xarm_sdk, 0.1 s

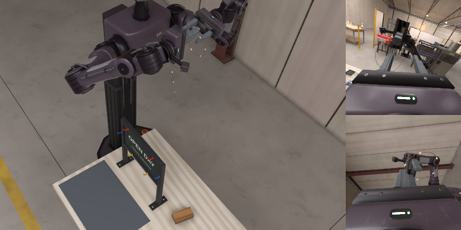R 492 -185 821, 0 100 0, 0 0 -100, 0. L 464 -159 785, 1 -100 0, -98 -1 22, 54. Camera 1046 -976 1516, -39 52 -76, 73 67 8
right.set_servo_cartesian([492.4, -185.5, 820.9, -89.7, -0.1, 0.1])
right.set_gripper_position(0)
left.set_servo_cartesian([464.1, -159.3, 784.8, 90.6, -77.5, -0.2])
left.set_gripper_position(421)

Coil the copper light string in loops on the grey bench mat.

right.set_servo_cartesian([492.4, -185.8, 820.8, -89.7, -0.1, 0.1])
left.set_servo_cartesian([464.8, -151.6, 784.1, 90.8, -77.6, -0.5])
